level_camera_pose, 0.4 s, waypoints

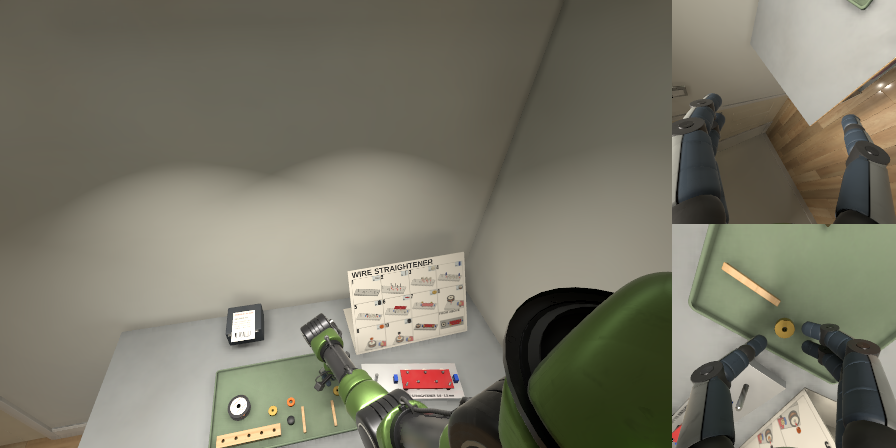R 7 989 430, 0 100 0, -77 0 63, 38, tips 0 -27 145, 12 27 147, -12 27 147. L -427 734 90, -48 67 56, 44 74 -51, 126, tips 0 75 145, 12 -74 147, -12 -74 147. Base. Camera 1838, 0 63 77, 100 0 0
R502747357500600500423500563038t500500500i500500500m500500500 L393684272452567556544574449126t500500500i500500500m500500500 B500500500

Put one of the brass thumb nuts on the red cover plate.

R502748357500600500423500563032t500502499i500497499m500497499
